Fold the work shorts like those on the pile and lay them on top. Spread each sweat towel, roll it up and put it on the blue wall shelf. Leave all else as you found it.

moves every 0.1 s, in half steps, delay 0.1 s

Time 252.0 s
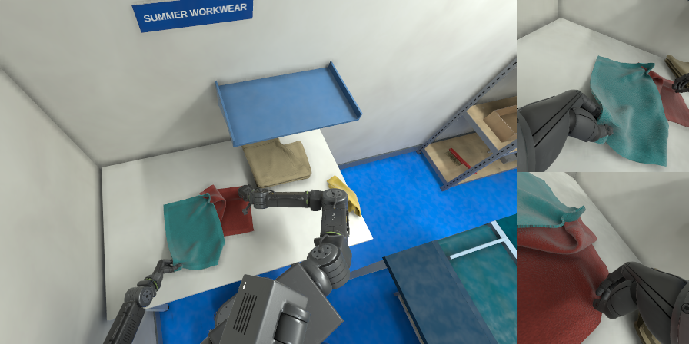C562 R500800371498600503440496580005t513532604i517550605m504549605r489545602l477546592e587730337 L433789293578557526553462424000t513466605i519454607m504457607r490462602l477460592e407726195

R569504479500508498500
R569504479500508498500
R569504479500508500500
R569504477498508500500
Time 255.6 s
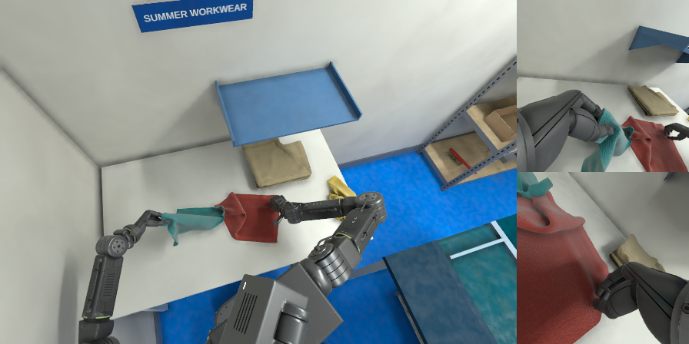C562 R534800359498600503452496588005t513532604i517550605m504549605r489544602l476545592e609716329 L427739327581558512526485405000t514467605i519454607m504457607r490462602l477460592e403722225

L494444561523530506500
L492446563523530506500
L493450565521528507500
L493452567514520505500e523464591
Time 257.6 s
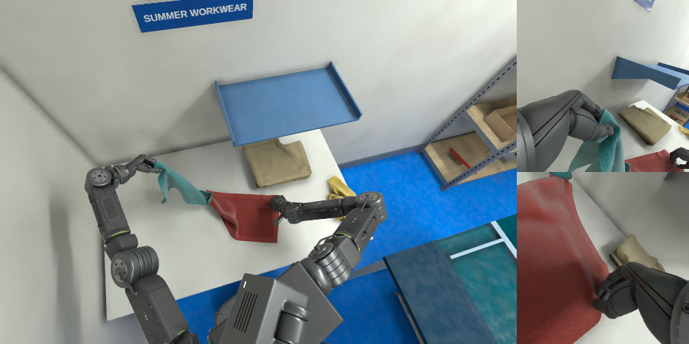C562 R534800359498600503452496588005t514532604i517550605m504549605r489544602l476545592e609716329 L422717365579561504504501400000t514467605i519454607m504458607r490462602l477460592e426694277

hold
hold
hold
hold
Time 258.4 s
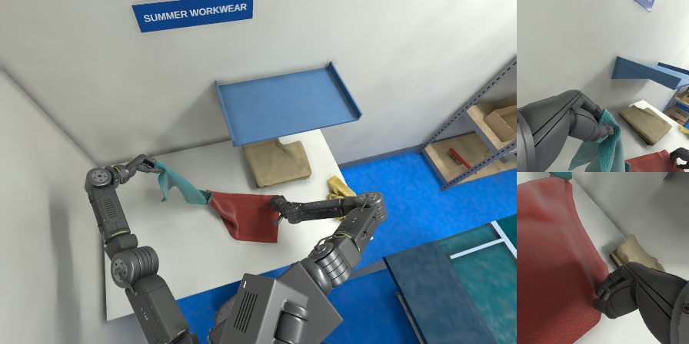C562 R534800359498600503452496588005t514532604i517550605m504549605r489544602l476545592e609716329 L422717365579561504504501400000t514467605i519454607m504458607r490462602l477460592e426694277

hold
hold
hold
hold
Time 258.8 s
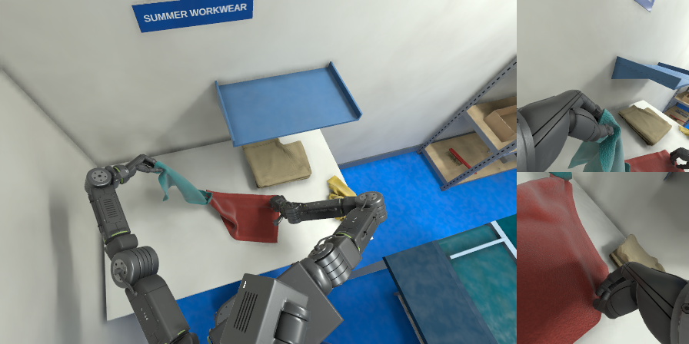C562 R534800359498600503452496588005t514532604i517550605m504549605r489544602l476545592e609716329 L422717365579561504504501400000t514467605i519454607m504458607r490462602l477460592e426694277

hold
R502498498 L504500494500494500500
R502492498t499494501i500503501m500503501r500504501l500504501 L515500485502488500500
R502480498t499485501i500512501m500513501r500513502l499514502 L526504472504480500500
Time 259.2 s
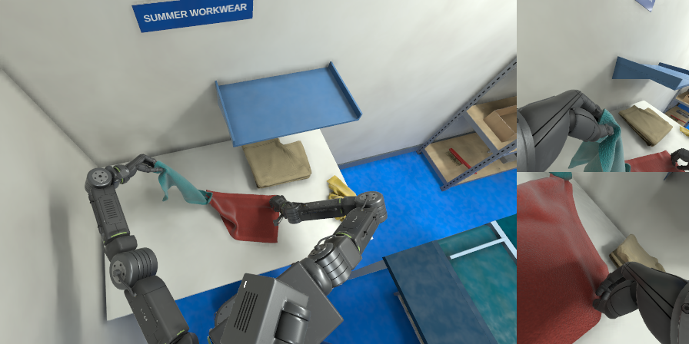C562 R534800359498600503452497588007t513530604i517550605m504549605r489545602l476546592e609715329 L422717365579561506507501400000t514467605i519454607m504458607r490462602l477460592e422699273

R500468496502500500500t499478501i500520501m500521501r500522501l500524501 L537504459506472500500
R491464489506498502500t500481500i500518500m500516500r500522499l501522499 L543504455506468500500
R483464481508496505500i500511499m500511499 L547502455508468497500
R470462472515492511500r500508499l501506498 L545502459508468497500e458528419
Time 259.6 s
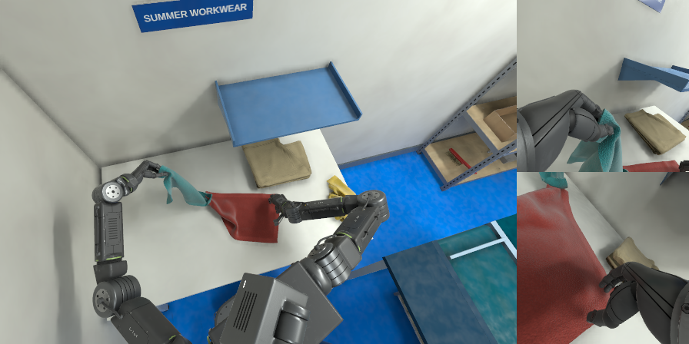C562 R533795358497600505452494587048t513509605i517570606m504569606r489569602l477571593e610713329 L428718359576561521524504403000t514467605i519454607m504458607r490462602l477460592e410712255

R457456465521488513500 L545504463508468497500
R449452460525486516500t500499500 L543506463508468497500
R445452456525484516500l500501500 L541504463508468497500
R443456454525484518500e490524499 L542502465510468499500
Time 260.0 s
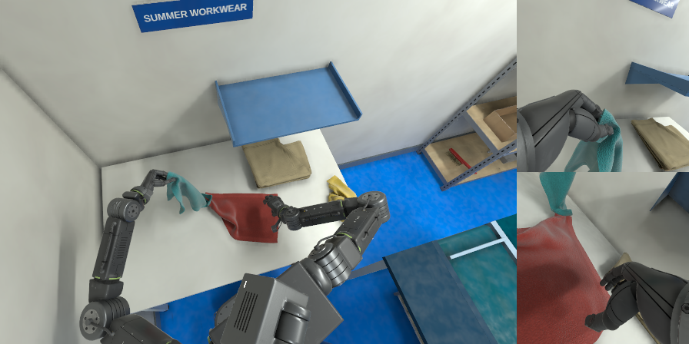C562 R525788353489598517446479582052t513507604i517572605m504572605r489572602l477574592e610715328 L435719354571560538542508410000t514466605i519454607m504457608r490462602l477460592e405714244

R441460454525484518500e484530501 L542504467510468501500
R439464454523484518500 L542504469510468501500
R437466454521484519500 L540502469510468501500
R437468454519484519500 L538502469510468503500
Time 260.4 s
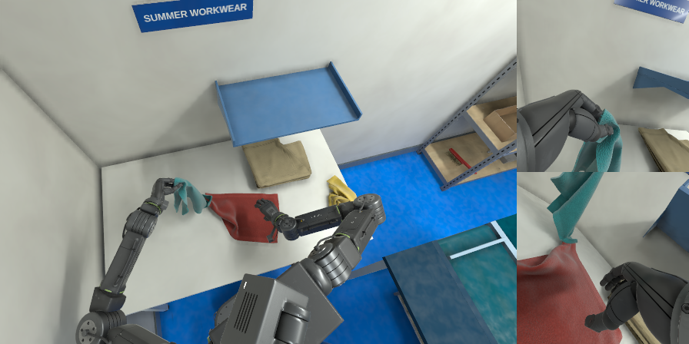C562 R515781346477593529442463573052t513507604i517572605m504572605r489572602l477574592e608720328 L441720350561558553558513419000t514466605i519454607m504457608r490462602l477460592e404718238

R435470455519484519500 L538500471512468503500
R433474455519484519500 L538502471512466503500
R435478457519486517500 L536500473512466503500
R443482464517488515500 L536502475512466503500
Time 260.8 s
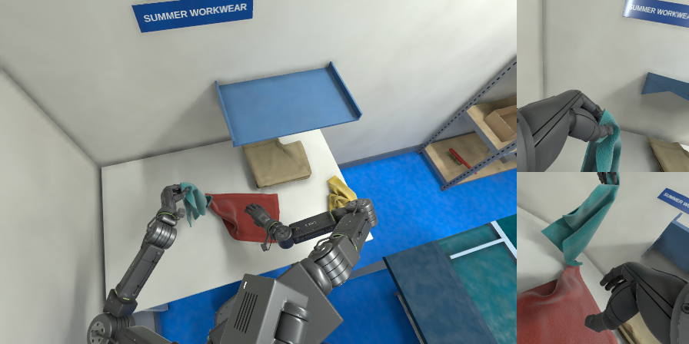C562 R503777339465586536441450563052t513507604i517572605m504572605r489572602l477574592e603729326 L447720346549556567571519433000t514466605i519454607m504457608r490462602l477460592e408727238

R456486471513490511500 L534502475510468503500e535544518
R472492480509494507500 L531502480510472501500e531536518
L525500482508478501500
R496498494502498502500
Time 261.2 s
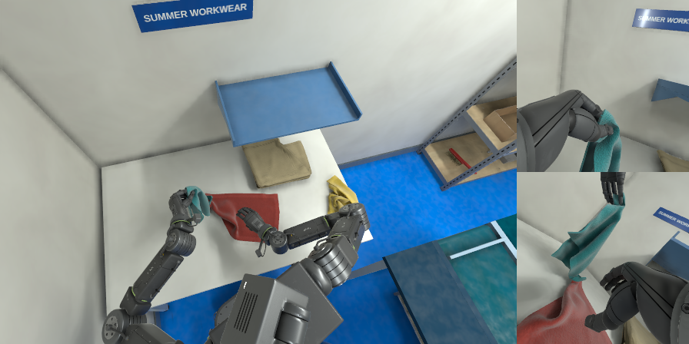C562 R497775336459582540441443557052t513507604i517572605m504572605r489572602l477574592e600734325 L452720343536552577581523446000t514466605i519454607m504457608r490462602l477460592e414734241

hold
hold
L502500498500498500500
hold
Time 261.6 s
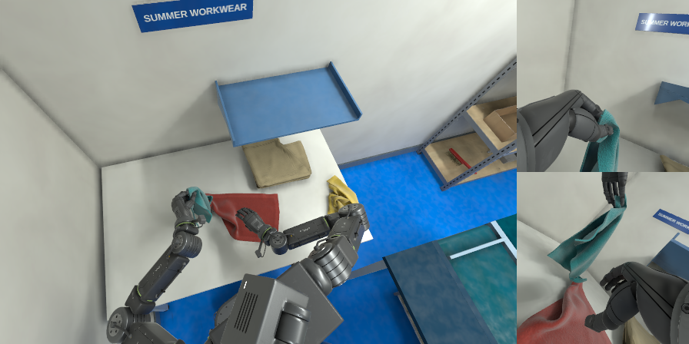C562 R497775335459582540441443556052t513507604i517572605m504572605r489572602l477574592e600734325 L452720342534551579583524449000t514466605i519454607m504457608r490462602l477460592e415735241

hold
hold
L500498496
hold
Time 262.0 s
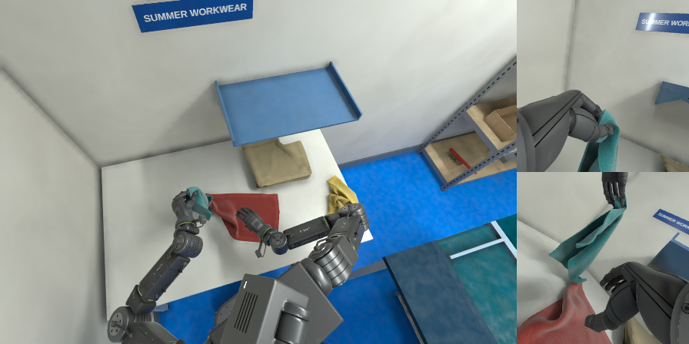C562 R497775335459582540441443556052t513507604i517572605m504572605r489572602l477574592e600734325 L453721342533552579583524449000t514466605i519454607m504457608r490462602l477460592e415735241

R498500496
hold
hold
hold
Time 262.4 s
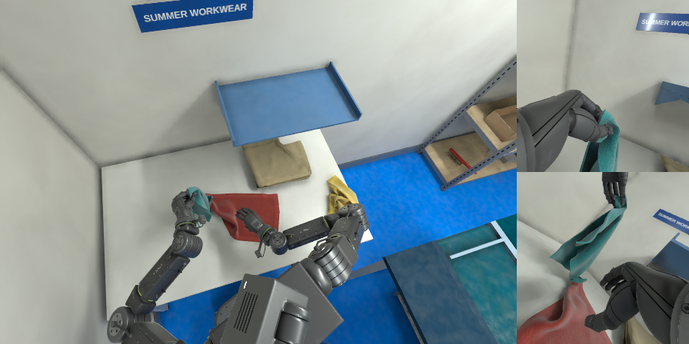C562 R497775335459582540441443556052t513507604i517572605m504572605r489572602l477574592e600734325 L452721342533552579583524449000t514466605i519454607m504457608r490462602l477460592e415735241

hold
hold
hold
hold
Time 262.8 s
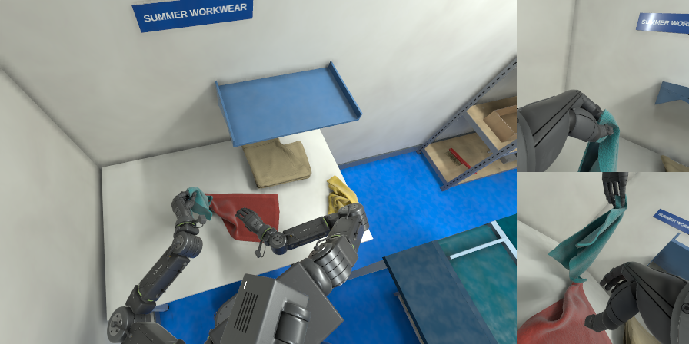C562 R497775335459582540441443556052t513507604i517572605m504572605r489572602l477574592e600734325 L452721342533552579583524449000t514466605i519454607m504457608r490462602l477460592e415735241

hold
hold
hold
hold
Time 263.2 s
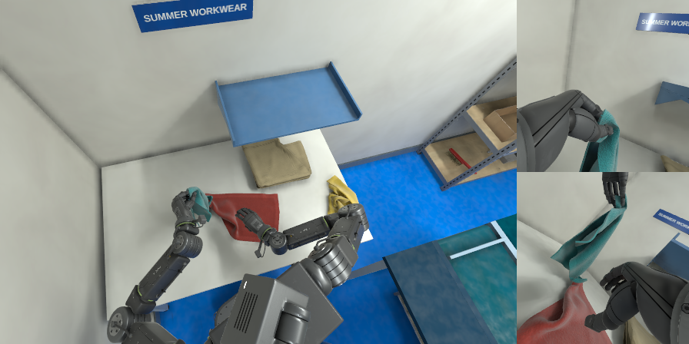C562 R497775335459582540441443556052t513507604i517572605m504572605r489572602l477574592e600734325 L452721342533552579583524449000t514466605i519454607m504457608r490462602l477460592e415735241

hold
hold
hold
hold
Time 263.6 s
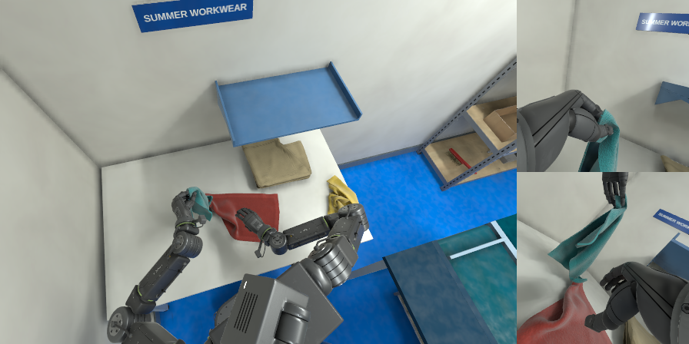C562 R497775335459582540441443556052t513507604i517572605m504572605r489572602l477574592e600734325 L452721342533552579583524449000t514466605i519454607m504457608r490462602l477460592e415735241

hold
hold
hold
hold
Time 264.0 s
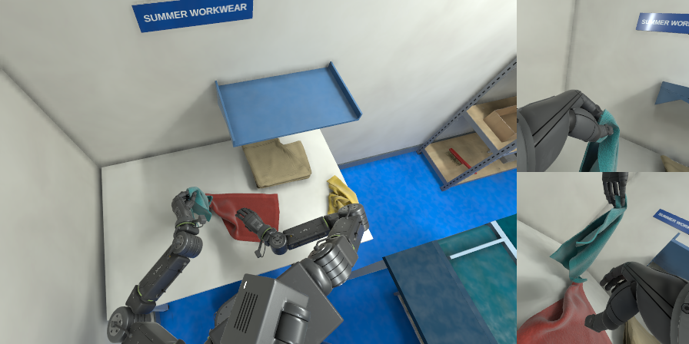C562 R497775335459582540441443556052t513507604i517572605m504572605r489572602l477574592e600734325 L452721342533552579583524449000t514466605i519454607m504457608r490462602l477460592e415735241

hold
hold
hold
hold
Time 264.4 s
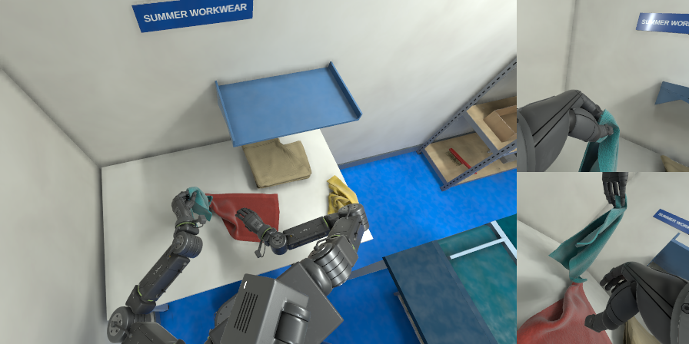C562 R497775335459582540441443556052t513507604i517572605m504572605r489572602l477574592e600734325 L452721342533552579583524449000t514466605i519454607m504457608r490462602l477460592e415735241

hold
R498496498496502506500t500499500i500502500m500502500r500502500l500501500
R494492498491506513500t500495500i500506500m500506500r500506500l500504499
R490488499483508519500i500505500l500504499
R486484499478512526500t500496500
R482482499474514530500m500501500e492510497
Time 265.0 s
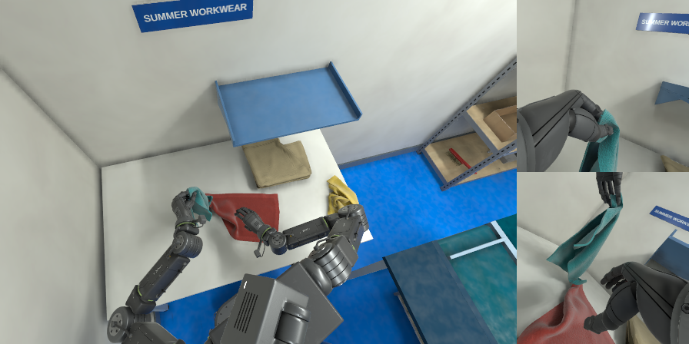C562 R495774335454581536447442562062t513503605i518577605m503577605r489577602l477578591e600735324 L452721342533552579583524449000t514466605i519454607m504457608r490462602l477460592e415735241

R482482499474514532500e490512497
R482480499474514534500
R482480499474514534500
R482482497472514534500
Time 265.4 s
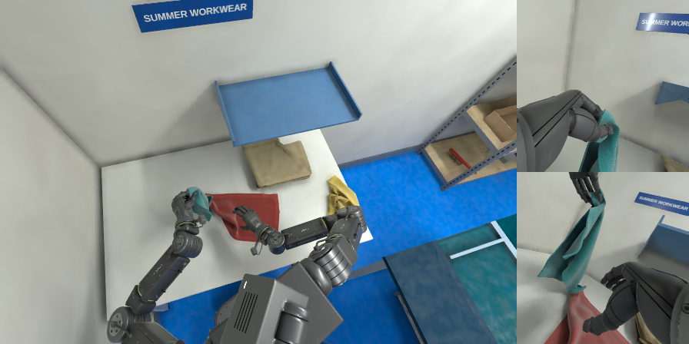C562 R492771335442576528463444574063t513501604i518577605m503577605r489578602l477578591e598738323 L452721342533552579583524449000t514466605i519454607m504457608r490462602l477460592e415735241

R482482497472514532500
R480482497472514532500
R480482497474516532500
R482484497472516532500
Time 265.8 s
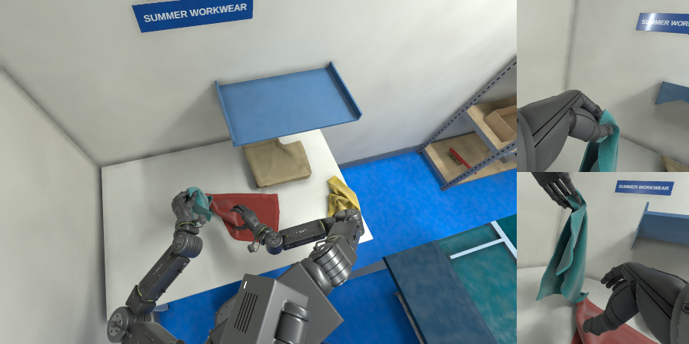C562 R488768335430568522479452585063t513501604i518577605m503577605r489578602l477578591e597741321 L452721342533552579583524449000t514466605i519454607m504457608r490462602l477460592e415735241

R482482497474514534500e485520487
R482484497472514534500
R482484497474514534500
R480484497472514532500
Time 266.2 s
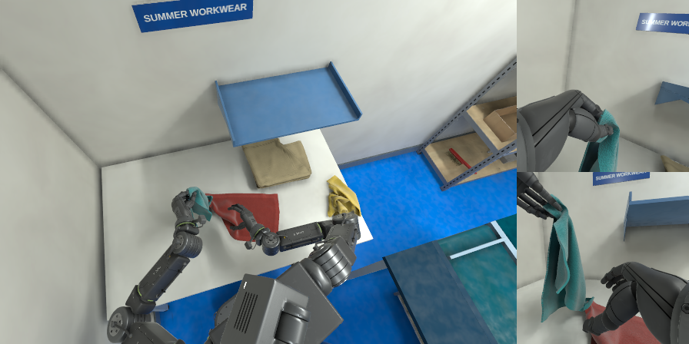C562 R485765335420557518495463593063t513501604i518577605m503577605r489578602l477578591e594745318 L452720342533552579583524449000t514466605i519454607m504457608r490462602l477460592e415735241

R480482497472514532500
R480482497472514532500
R482484495474516532500e476528480
R482484495474516534500
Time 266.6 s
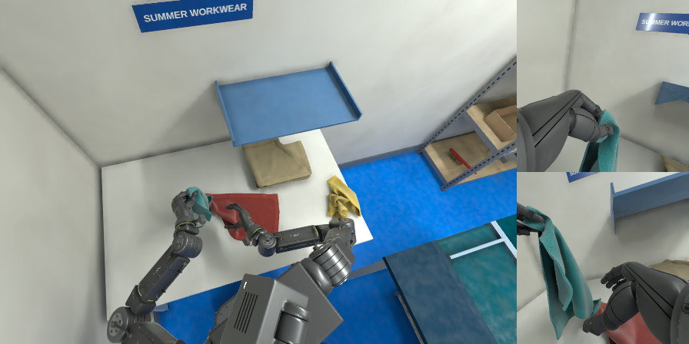C562 R481762335412544517508479597063t513501604i518577605m503577605r489578602l477578591e591749315 L452721342533552579583524449000t514466605i519454607m504457608r490462602l477460592e415735241

R482484495474514532500
R484486497478512528500
R488488497481510521500
hold
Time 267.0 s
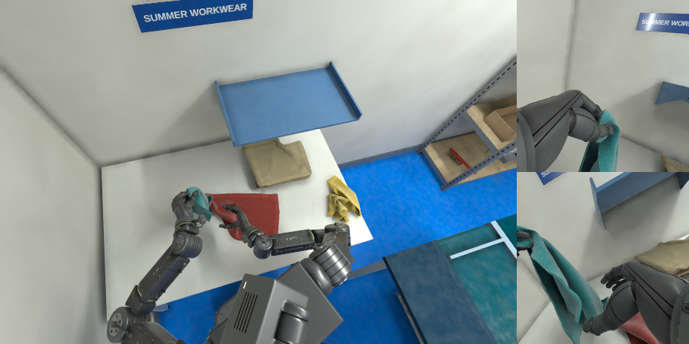C562 R478759334407531519518495598063t513501604i518577605m503577605r489578602l477578591e588753311 L452721342533552579583524449000t514466605i519454607m504457608r490462602l477460592e415735241

R496496498
hold
R500498500500500502500
hold
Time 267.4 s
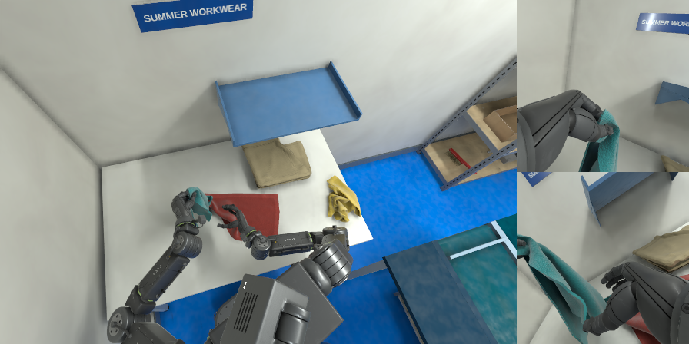C562 R477758334406528520520500598063t513501604i518577605m503577605r489578602l477578591e587754310 L452721342533552579583524449000t514466605i519454607m504457608r490462602l477460592e415735241

hold
hold
R490502499t500502500i500499500m500499500r501496500l500497501
R478506500t500506500i500496500m500498500
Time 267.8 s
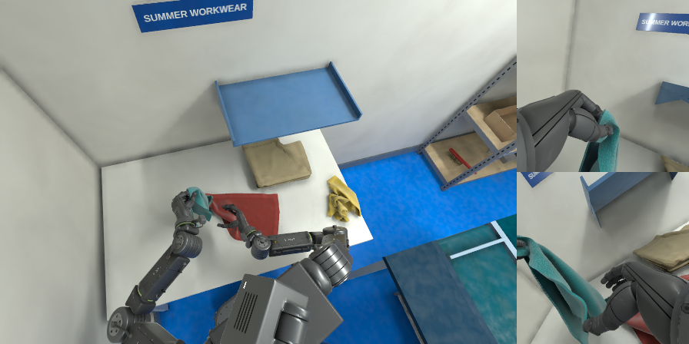C562 R477758334406527520520500598063t513502604i518577605m503577605r489577602l477577591e587754310 L452720342533552579583524449000t514466605i519454607m504457608r490462602l477460592e415735241

R462510503t500502500i500497500r500498500l500499501
R448514506t500504500i500497500r500499500e448518504
R440516506t500512500i500493500m500496500r500499500l500501500e440518504
R438518506t500502500i500498500m500499500e438518504
